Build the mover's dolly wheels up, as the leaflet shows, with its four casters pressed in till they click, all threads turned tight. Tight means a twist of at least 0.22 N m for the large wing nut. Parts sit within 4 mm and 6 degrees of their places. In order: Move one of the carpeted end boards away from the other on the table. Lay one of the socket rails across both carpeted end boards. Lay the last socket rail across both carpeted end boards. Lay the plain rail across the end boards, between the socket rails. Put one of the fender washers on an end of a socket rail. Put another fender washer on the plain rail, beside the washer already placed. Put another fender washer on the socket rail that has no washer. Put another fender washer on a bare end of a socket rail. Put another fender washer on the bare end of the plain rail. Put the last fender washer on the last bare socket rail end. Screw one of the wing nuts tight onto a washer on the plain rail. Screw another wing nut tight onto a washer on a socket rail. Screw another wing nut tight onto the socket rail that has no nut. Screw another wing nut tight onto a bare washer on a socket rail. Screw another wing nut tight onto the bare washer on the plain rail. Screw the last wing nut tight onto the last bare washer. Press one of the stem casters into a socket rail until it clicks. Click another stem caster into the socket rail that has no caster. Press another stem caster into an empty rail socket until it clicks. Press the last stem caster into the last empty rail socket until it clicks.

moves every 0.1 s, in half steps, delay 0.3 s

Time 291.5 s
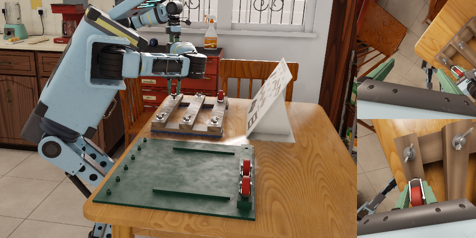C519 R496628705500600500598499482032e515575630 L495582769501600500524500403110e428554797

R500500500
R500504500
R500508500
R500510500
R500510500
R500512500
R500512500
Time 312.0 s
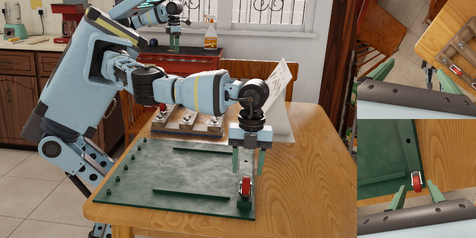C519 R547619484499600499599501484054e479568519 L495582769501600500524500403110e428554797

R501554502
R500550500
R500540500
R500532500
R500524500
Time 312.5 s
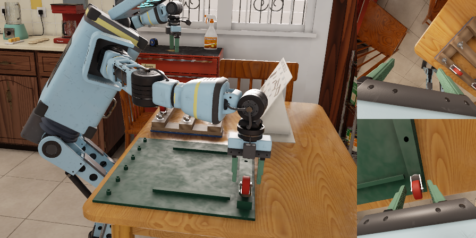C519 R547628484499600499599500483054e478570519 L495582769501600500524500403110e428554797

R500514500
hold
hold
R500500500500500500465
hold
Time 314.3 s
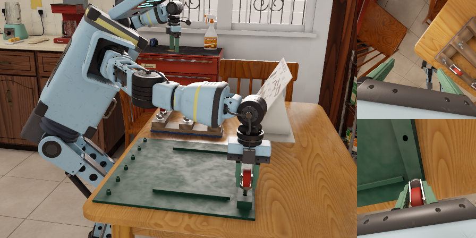C519 R547628484500600499599500483032e478570519 L495582769500600500524500403110e428554797

R495476597
R494490616
R495496626502500501500
R496500630
R496500630
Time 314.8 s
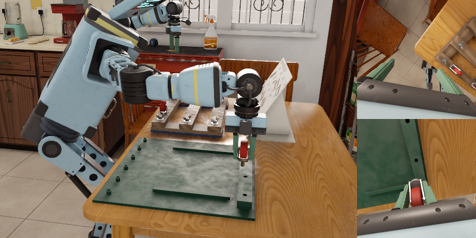C519 R546616502500600498598500483032e471566516 L495582769500600500524500403110e428554797

R496502628
R496502630
R496502630e538504516 Le499500498
R496500630e545506520
R496498630e553506526
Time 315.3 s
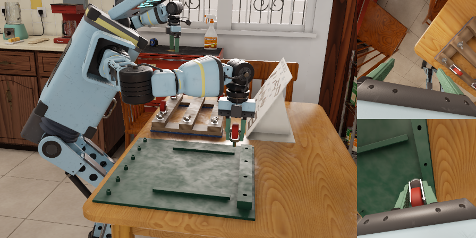C519 R545616537500600499598500483032e471566516 L495582769500600500524500403110e428554797

R494502629
R496500630
R496502630
R496500628e573508556
R496500628
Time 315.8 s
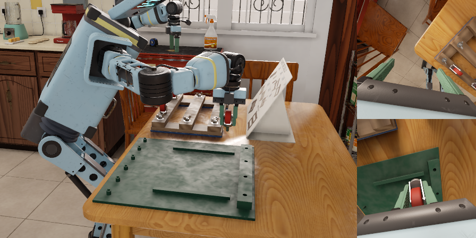C519 R544616572500600499598500483032e483569522 L495582769501600500524500403110e428554797

R496500628
R494500629
R496500628
R497500624
R496500607e548498586
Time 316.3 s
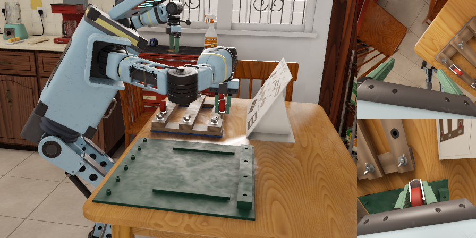C519 R543617606500600499598500483032e503572538 L495582769500600500524500403110e428554797

R496500587
R497498559
R498500536
R501500516
R499500504
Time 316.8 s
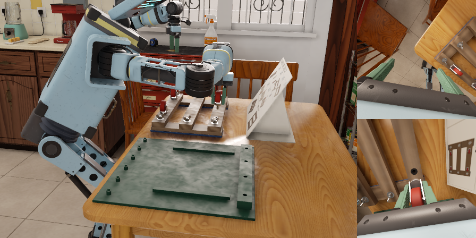C519 R542617635500600499599500483032e518573561 L495582769500600500524500403110e428554797

hold
hold
R500498500
hold
hold
R499508498
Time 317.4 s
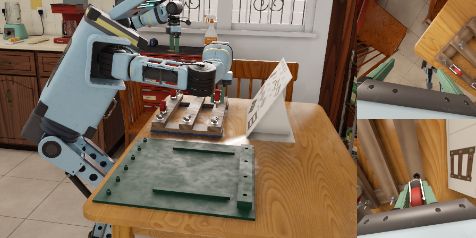C519 R542617638500600500598500483032e519574565 L495582769501600500524500403110e428554797

R501520498
R501534498
R501542498
R499536498
R500524500
R500514500
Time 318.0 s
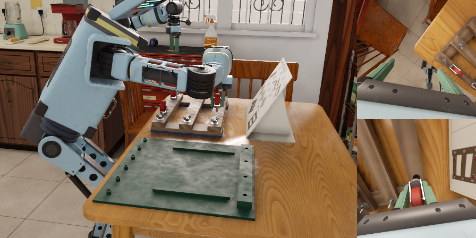C519 R542622638500600500599500483032e519576565 L495582769501600500524500403110e428554797

R500510500
R500508500500502500500
R500508500
hold
hold
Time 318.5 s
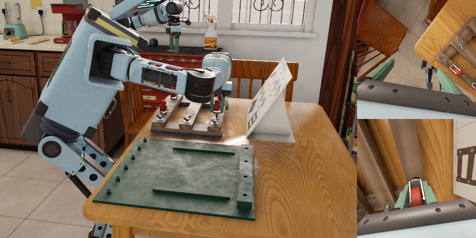C519 R542628637500600500598500483032e518579565 L495582769501600500524500403110e428554797

hold
R500500500
R500504500
R500508500
R500510500
R500510500
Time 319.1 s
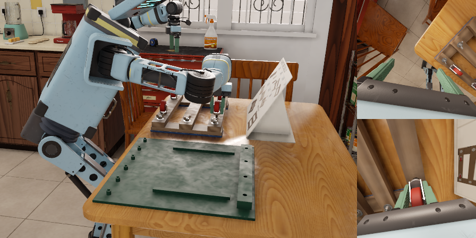C519 R542629637500600500598500482032e518580565 L495582769501600500524500403110e428554797

R500510500
R500510500
R500512500
R500510500
R500514500
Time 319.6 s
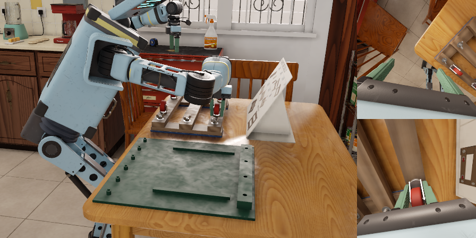C519 R542632637500600500598500482032e518581564 L495582769501600500524500403110e428554797

R500518500
R500522500
R500528500
R499530498
R502500499500500500500
hold
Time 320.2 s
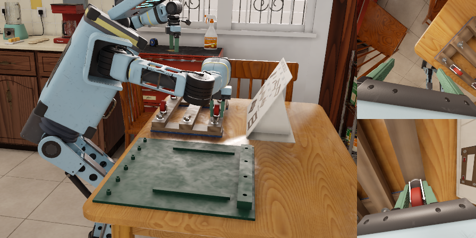C519 R542632638500600500598500482032e518582565 L495582769501600500524500403110e428554797

hold
hold
hold
hold
R500502500500500500522
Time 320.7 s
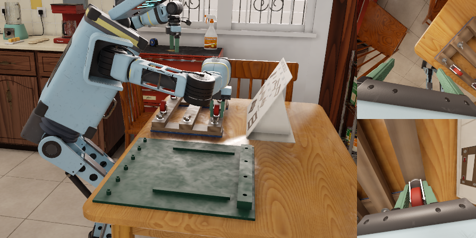C519 R542632638501600500598500482032e518582564 L495582769500600500524500403110e428554797

hold
R500502500499500502500
hold
hold
hold
R499488498
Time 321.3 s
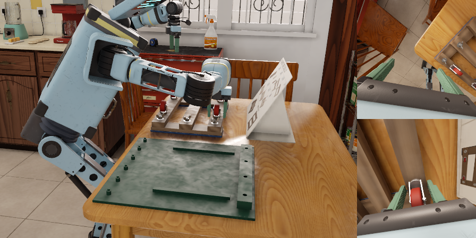C519 R542633637500600500598500482054e518582565 L495582769501600500524500403110e428554797

R499476498
R500456500
R498438501
R498418501500498500500
R495410497500498500540e506450500
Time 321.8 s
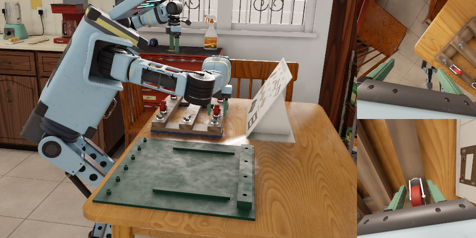C519 R542630637500600499598500482054e518581565 L495582769501600500524500403110e428554797

R485418490500500500540e501440489
R471434479500500500540e493448477
R458456471500500500539e487468468
R453474466
R463486473
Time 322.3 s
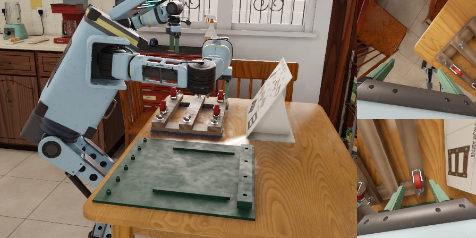C519 R540610637500600500598500482071e519570564 L495582769500600500524500403110e428554797

R477494484
R488498493
hold
hold
hold
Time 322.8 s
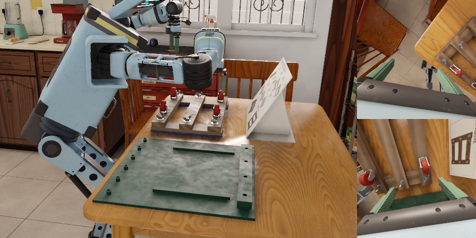C519 R530603630500600500598500482110e516565556 L495582769500600500524500403110e428554797

hold
hold
hold
hold
hold
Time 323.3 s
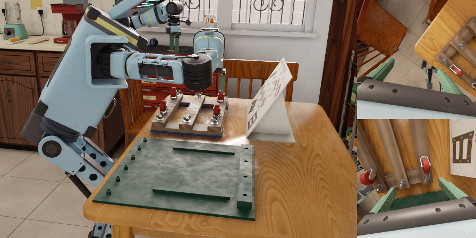C519 R530603629500600500598500482110e515565556 L495582769501600500524500403110e428554797

hold
hold
hold
hold
hold
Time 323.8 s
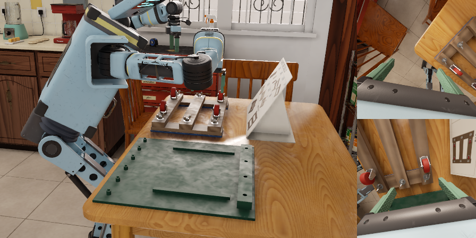C519 R530603629500600500598500482110e515565556 L495582769501600500524500403110e428554797

done
